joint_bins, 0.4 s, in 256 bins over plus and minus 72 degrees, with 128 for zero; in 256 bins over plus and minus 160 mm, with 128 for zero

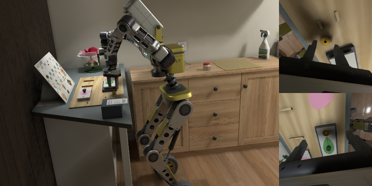R joints 129 71 -111 125 -71 96 147, 331 -279 153, 0 0 -100, -100 7 0, 110. L joints 139 -9 -135 108 -34 42 113, 338 -22 59, 0 0 -100, 71 -70 0, 47. Torso joints 354. Base. Camera 534 1754 645, -19 -92 -34, -97 23 -7

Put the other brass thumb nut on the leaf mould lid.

129 147 133 123 122 142 71 255 128 128 128 128 128 128 128 109 128 128 128 128
